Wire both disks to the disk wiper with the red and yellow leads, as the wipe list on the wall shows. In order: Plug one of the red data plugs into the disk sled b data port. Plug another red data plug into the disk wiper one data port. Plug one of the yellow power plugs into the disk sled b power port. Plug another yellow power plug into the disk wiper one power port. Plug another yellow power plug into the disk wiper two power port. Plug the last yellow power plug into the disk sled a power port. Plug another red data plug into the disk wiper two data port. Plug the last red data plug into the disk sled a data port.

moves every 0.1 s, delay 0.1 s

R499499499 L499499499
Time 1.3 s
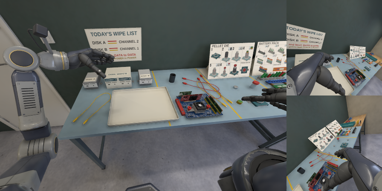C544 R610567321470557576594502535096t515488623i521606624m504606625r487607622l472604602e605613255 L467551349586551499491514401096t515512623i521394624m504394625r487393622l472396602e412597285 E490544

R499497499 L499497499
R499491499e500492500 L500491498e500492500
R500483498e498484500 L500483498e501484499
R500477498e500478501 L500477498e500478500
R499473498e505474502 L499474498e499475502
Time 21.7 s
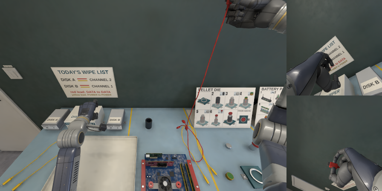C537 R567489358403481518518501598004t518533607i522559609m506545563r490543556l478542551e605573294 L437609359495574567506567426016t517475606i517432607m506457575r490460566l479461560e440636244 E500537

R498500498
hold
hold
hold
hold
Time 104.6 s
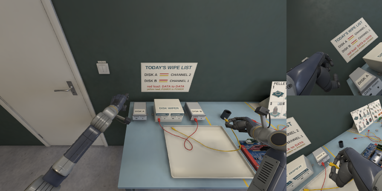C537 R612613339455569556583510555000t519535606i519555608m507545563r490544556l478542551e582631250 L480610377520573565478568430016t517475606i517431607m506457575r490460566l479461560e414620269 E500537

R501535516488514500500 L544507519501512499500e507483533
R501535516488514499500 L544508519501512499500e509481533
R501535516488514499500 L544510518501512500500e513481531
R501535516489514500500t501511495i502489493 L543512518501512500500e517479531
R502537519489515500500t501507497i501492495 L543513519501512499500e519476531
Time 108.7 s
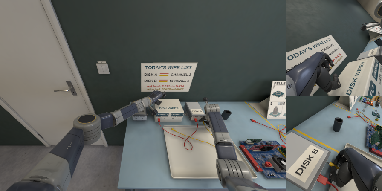C537 R614660377474592530596526505000t519535607i519555608m507545563r490544556l478542551e585615282 L539625402553571547447571453016t517475606i517431607m506457575r490460566l479461560e450585310 E500537

R500499501
R499499501
hold
R499498500
hold
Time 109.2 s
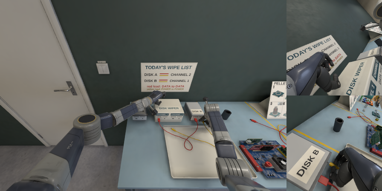C537 R615660378474592530596526505000t519535607i519555608m507545563r490544556l478542551e585614283 L539625402553571547447571453016t517475606i517431607m506457575r490460566l479461560e450585310 E500537

hold
hold
hold
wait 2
R499499501499501500500
R498499503498502500500t501510495i502489493
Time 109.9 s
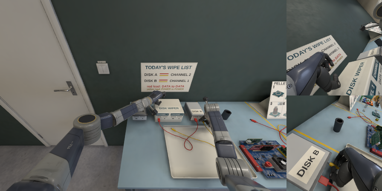C537 R615660378474592530596526505000t519535607i519555608m507545563r490544556l478542551e585614284 L539625402553571547447571453016t517475606i517431607m506457575r490460566l479461560e450585310 E500537

R498498504497503500500t502514493i503487491
R498498504t502516491i502484488
R497497504499501500500t503518489i502481486
Rt505521487i504480484
Rt505523485i505478482
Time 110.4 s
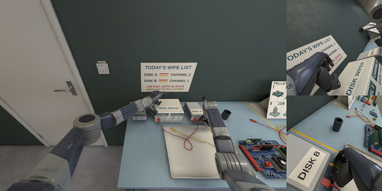C537 R615660379474593528596527500000t517536606i519555608m507545563r490544556l478542551e585611287 L539625402553571547447571453016t517475606i517431607m506457575r490460566l479461560e450585310 E500537

Ri506478481
Rt505524484
hold
hold
R499498503
R499498505
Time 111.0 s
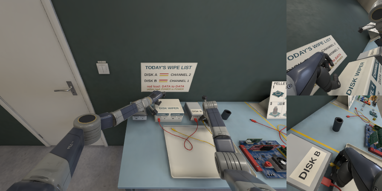C537 R615660379475593527596527500000t517536606i519556608m507545563r490544556l478542551e585611288 L539625402553571547447571453016t517475606i517431607m506457575r490460566l479461560e450585311 E500537

hold
hold
R499498505
R498498507500501499500
hold
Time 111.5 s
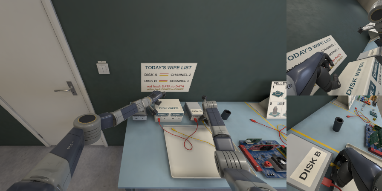C537 R615660380475593527596526500000t517536606i519556608m507545563r490544556l478542551e585610289 L539625402553571547447571453016t517475606i517431607m506457575r490460566l479461560e450585311 E500537

hold
R499498505
hold
hold
R499498503500500500500t506523485
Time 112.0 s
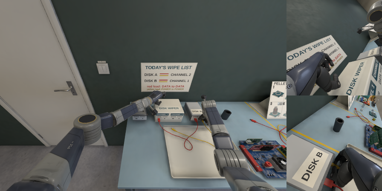C537 R615660381475593527597526499000t517536606i519556608m507545563r490544556l478542551e585609289 L539625402553571547447571453016t517475606i517431607m506457575r490460566l479461560e450585310 E500537

R499498505
hold
hold
hold
R499498503t504512494i503487492 L484497500
R499498502t500500501i500499500 L469494500
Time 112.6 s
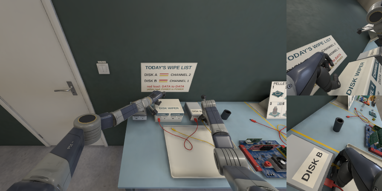C537 R615660381475593527597526498000t517536606i519556608m507545563r490544556l478542551e585608290 L539625402553571547447571453016t517475606i517431607m506457575r490460566l479461560e451585311 E500537

R499498501500500500500t500498500i500501500 L463492500
R498498500t500497500i500503500 L464492499
R498498498t501496500i500504499 L464493499
R499496495t500493500i499509499m500499503r500499502l500499501 L465492498
R499489493t500494501i498510499m500500506r500496504l500499503 L465493498
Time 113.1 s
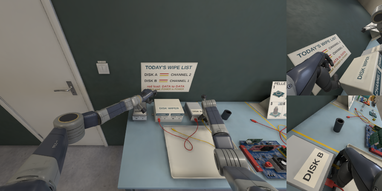C537 R614659381475593527597526499004t517533606i518559608m507545563r490544556l478542551e585609289 L521622402552571547447571453016t517475606i517431607m506457575r490460566l479461560e433582309 E500537

R499480491t500497500i499506500m500500506r500499505 L464495498
R499468487m500500506r500499503l501498506e508500495 L464497499
R496460484500499500500t501500500m500499505r500500506l501500503 L465499499
R483464482502494497500i500499500m499499504r500499505l500501503 L465501499
R468475481504489495500r500499504l500500502 L464503499
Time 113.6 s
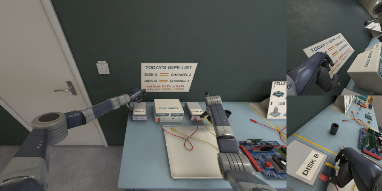C537 R614646376475593527597526499013t517528606i517567608m507544571r490541562l478539557e588611285 L502620402553571547447571453016t517475606i517431607m506457575r490460566l479461560e420578305 E500537

R459486483506487494500r500500502l500500502 L464504499
R455493485506486494500m500500501 L465506499
R454498486506485494500l501499501 L465507499
R455502487506485494500e489518478 L466507499
R455509488506486494500e488517477 L466507499
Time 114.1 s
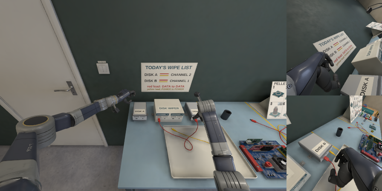C537 R593639367479593532596513525012t517528607i517567608m506543574r490540566l478540559e582623273 L483623402553571547447571453016t517475606i517431607m506457575r490460566l479461560e413578301 E500537

R456515488506488495500e485516476 L468506499
R459523488504490497500 L481504499
R464528489503493498500 L494501499
R471528491503495498500
R478523493503496499500 L502499499500500500500
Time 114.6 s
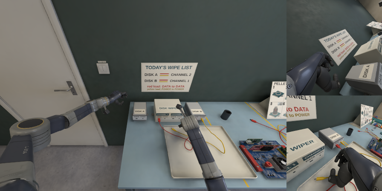C537 R570648362480591535589502545012t517528607i517567608m506543574r490540566l479539559e574632260 L470626403553571547447571453016t517475606i517431607m506457575r490460566l479461560e410579300 E500537

R488513495
R496504498
R500500499
L500499499
hold
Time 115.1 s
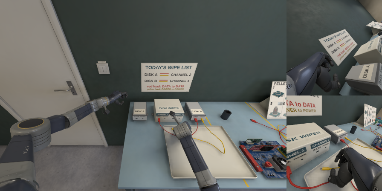C537 R563655360479591537588500548012t517528607i517567608m506543574r490540566l479539559e570634255 L470626403553571547447571453016t517475606i517431607m506457575r490460566l479461560e410579300 E500537

hold
R502499499
L502498499
R502499499
hold
hold
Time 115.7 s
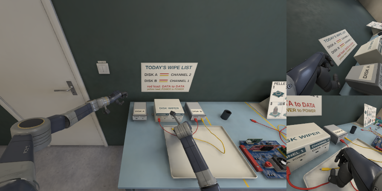C537 R564655360479591537588500548012t517528607i517567608m506543574r490540566l479539559e570634255 L471625403553571547447571453016t517475606i517431607m506457575r490460566l479461560e410579300 E500537

R500500499
R498505501
R494515503500499500500
R492520505
R492521506
R494518506
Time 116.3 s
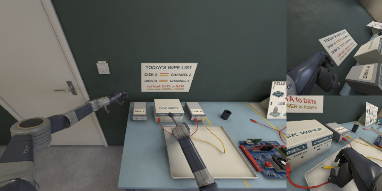C537 R561662362479591536587500549012t517528607i517567608m506543574r490540566l479539559e570634256 L471625403553571547447571453016t517475606i517431607m506457575r490460566l479461560e410579300 E500537

R496515504
R497511503 L500499498
R498509503
R499506502
hold
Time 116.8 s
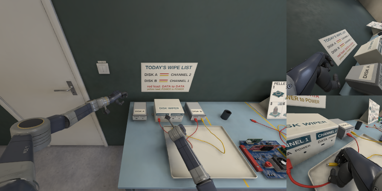C537 R559668365479591537587500549012t517528606i517567608m506543574r490540566l479539559e570633257 L470625403553571547447571453016t517475606i517431607m506457575r490460566l479461560e410579300 E500537

hold
hold
Rt500504500i500496500
hold
Ri501495500
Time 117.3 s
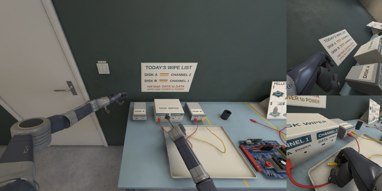C537 R559669365479591537587500549011t518529606i517565607m506543574r490540566l479539559e570633258 L470625403553571547447571453016t517475606i517431607m506457575r490460566l479461560e411579300 E500537

R500503498t500503500i501495500
hold
Rt499502500i500495500
Rt499503500i500496500
Ri499500500
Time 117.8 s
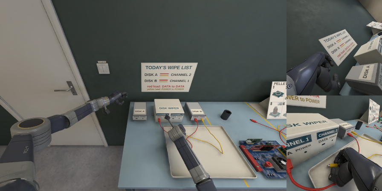C537 R559669365479590537587500549005t518532606i518560608m506543574r490540566l479539559e570633258 L470625403553571547447571453016t517475606i517431607m506457575r490460566l479461560e411579300 E500537

R500504499t499501499i500498499
Rt500504498i501495498m500500498r500500498l500500498
R501503498t500506497i501492497m500500497r500500497
Rm500500497l501500497
R500503498t500507498i501493498m500500497r500500497
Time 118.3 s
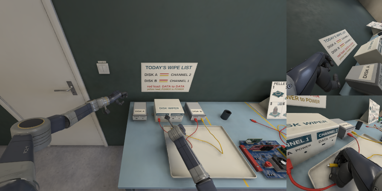C537 R559669365479591537587500549002t518534605i519558607m506543572r490540564l479539558e570633258 L470625403553571547447571453016t517475606i517431607m506457575r490460566l479461560e411579300 E500537

Rm500500497r500500497l501501497
Rm500500497
Rt500507497i501493497m500500497r500500497l500500498
Rm500500497l500500498
R501503498m500500497r500501497l500500498
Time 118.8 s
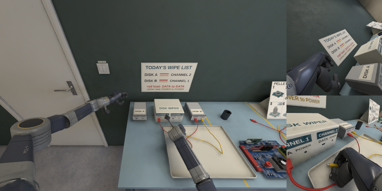C537 R559669365479590537587500549001t518534605i519557607m506543568r490540560l479540554e570633258 L470625403553571547447571453016t517475606i517431607m506457575r490460566l479461560e411579300 E500537

R503501495
R506500492m500501498r500501498l500501499
R508500490
R509500489t500507497m500501498r499501498l500501499
R509501489
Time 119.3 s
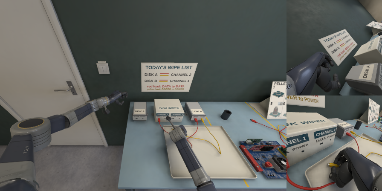C537 R561669363479591537587500549001t518535606i519557607m506544564r490541557l479540552e569634254 L470625403553571547447571453016t517475606i517431607m506457575r490460566l479461560e410579300 E500537

R508501491t500506498i501494498m500501499r499501499l500501499
R506501494t500507497i501493497r500501499
Rt500508497 L501500499
hold
Rr500501500
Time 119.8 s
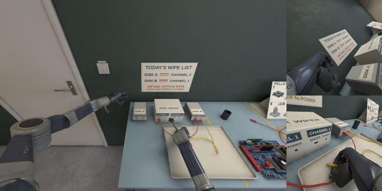C537 R564669360479591537587500549001t519534606i519556607m506545563r490542556l478542551e568635250 L470625403553571547447571453016t517475606i517431607m506457575r490460566l479461560e411579300 E500537

hold
R501500499
hold
hold
R500500499
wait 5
Rt500504498i501497498m500499503r500499502l500499501
Rt499497500i499505500m500499506r500498506l501499503
Rt499493500i499509500m500499510r500499506l501498507
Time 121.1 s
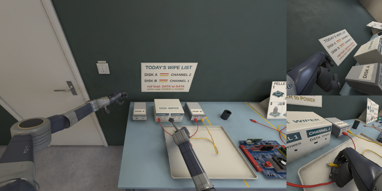C537 R564669360479591537587500549001t519535606i519557607m506545563r490543556l478542551e568635251 L470625403553571547447571453016t517475606i517431607m506457575r490460566l479461560e410579300 E500537

R501499499t499492501i499510501m500500509r500499504l500499505
Rt499493501i499508501m500500506r500500502l500499503
Rt499495501m500500502r500500502l500500502
Ri500501500r500500502
Rr500500502
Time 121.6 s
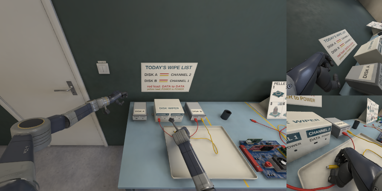C537 R564668359479591537587500549014t518526606i517568608m506544574r490541563l478539557e568635250 L470625403553571547447571453016t517475606i517431607m506457575r490460566l479461560e410579300 E500537

R500501499t500502499i500498499r500499502l501500501
R500502499t500505499i500495499m500500497r500499499l501500498
Rt500506498i500495498r500500497
Rt500506499i501495499m500500497
R501501499t500505499m500500497r500500497l500500498
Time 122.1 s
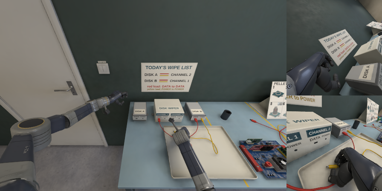C537 R564669360479591537587500549010t518529605i518564607m506544572r490541563l479540557e568635251 L470625403553571547447571453016t517475606i517431607m506457575r490460566l479461560e411579300 E500537

Rt500503500m500500497r500500497l500500498
Rt500501500m500500497l500501498
Rt500500501i500500501m500500497r500501497l500501498
Rr500501499
hold
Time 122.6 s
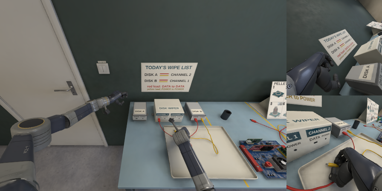C537 R564669359479591537587500549004t518533605i518561606m506544567r490541559l479541554e567635250 L470625403553571547447571453016t517475606i517431607m506457575r490460566l479461560e411579300 E500537

Ri499499501m500500501r500500502l500500501
Rm500500502l500499502
Ri500500501m500500503r500499503
Rm500500503l501499502
Rm500500503r500500502l501500502
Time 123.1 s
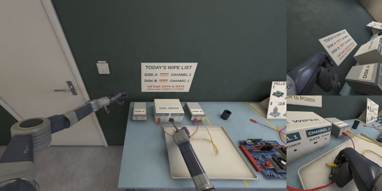C537 R564669359479591537587500549004t518533605i518560607m506543568r490541561l478540555e567635250 L470625403553571547447571453016t517475606i517431607m506457575r490460566l479461560e411579300 E500537

R500501499500500500500t499500501r500500502
Rm500500502
Rl500500501
hold
R500501499m500500501r500500501
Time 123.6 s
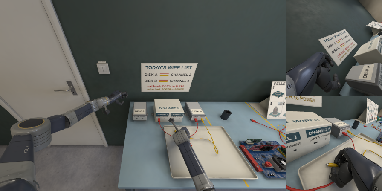C537 R564669360480591537587500549004t518533606i518561607m506543572r490541563l479540557e568635250 L470625403553571547447571453016t517475606i517431607m506457575r490460566l479461560e411579300 E500537

hold
Rl500500501
hold
hold
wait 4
R500500500500494500500
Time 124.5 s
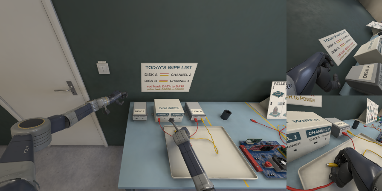C537 R564669359479591537587500549003t518534606i518561607m506543572r490541564l479540558e568635250 L470625403553571547447571453016t517475606i517431607m506457575r490460566l479461560e411579300 E500537

R500499500500488500500
R501498500501487500500
R501498501501487500500
R501499501500486500500t500494501i499506500m500500502r500500502l500499501
R501500501500487500500
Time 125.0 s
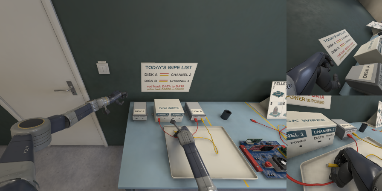C537 R564668360473591532577500564004t518533606i518561608m506543572r490541564l479540558e567635248 L470625403553571547447571453016t517475606i517431607m506457575r490460566l479461560e410579300 E500537

R501501500500492500500
R500503499t500497500
Rt499498500
hold
hold
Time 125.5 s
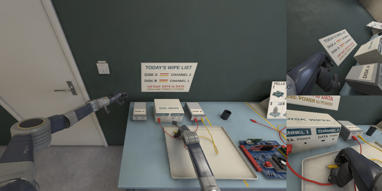C537 R564669360469591529568500573012t518528606i517567607m506543574r490541566l478539559e568635248 L470625403553571547447571453016t517475606i517431607m506457575r490460566l479461560e410579300 E500537

Ri500500501
hold
Rt498498501
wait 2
Ri499501501
hold
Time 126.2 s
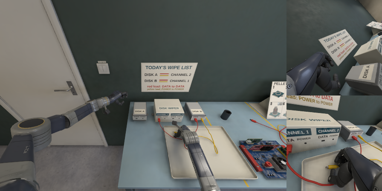C537 R564669360469591529568500573013t518527606i518566608m506543574r490541566l478539559e568635248 L470625403553571547447571453016t517475606i517431607m506457575r490460566l479461560e411579300 E500537

Rt498499501
hold
hold
hold
hold
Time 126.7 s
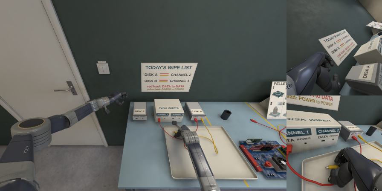C537 R564668360469591529568500573013t517527606i517566608m506543574r490541566l478539559e568635248 L470625403553571547447571453016t517475606i517431607m506457575r490460566l479461560e411579300 E500537

hold
hold
Rt499499501i500502500
hold
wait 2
Rt499499502
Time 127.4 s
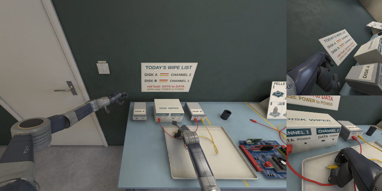C537 R564669360469591529568500573013t517527606i517567608m506543574r490541566l478539559e568635248 L470625403553571547447571453016t517475606i517431607m506457575r490460566l479461560e411579300 E500537

hold
Ri500499500
hold
hold
hold
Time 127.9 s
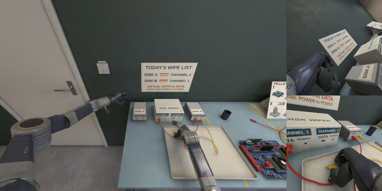C537 R564668360469591529568500573013t517527607i517567608m506543574r490541566l478539559e568635248 L470625403553571547447571453016t517475606i517431607m506457575r490460566l479461560e411579300 E500537

hold
hold
hold
hold
Rt499498501
hold
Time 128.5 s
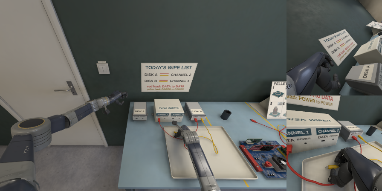C537 R564668360469591529568500573012t517527607i517567608m506543574r490541566l478539559e568635248 L470625403553571547447571453016t517475606i517431607m506457575r490460566l479461560e411579300 E500537

hold
hold
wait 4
Rt498499500
hold
hold
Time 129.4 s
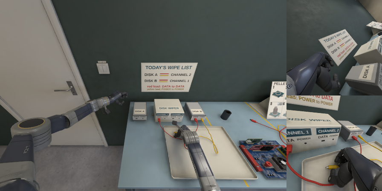C537 R564669360469591528568500573013t517527606i517567608m506543574r490541566l478539559e568635248 L470625403553571547447571453016t517475606i517431607m506457575r490460566l479461560e411579300 E500537

hold
Rt499500501
hold
hold
hold
hold
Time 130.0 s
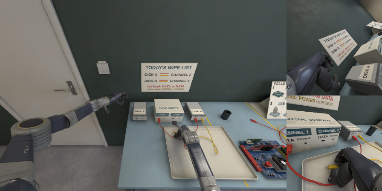C537 R564669360469591529568500573012t517528606i517567608m506543574r490541566l478539559e568635248 L470625403553571547447571453016t517475606i517431607m506457575r490460566l479461560e411579300 E500537

hold
hold
hold
hold
hold
Rt499499500
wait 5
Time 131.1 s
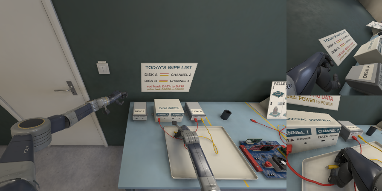C537 R564669360469591529568500573013t517527605i517567607m506543574r490541566l478539559e568635248 L470625403553571547447571453016t517475606i517431607m506457575r490460566l479461560e411579300 E500537

hold
R500498498
R500494498500500500500
R501487499501498500500
R502482498500496500500t501500500
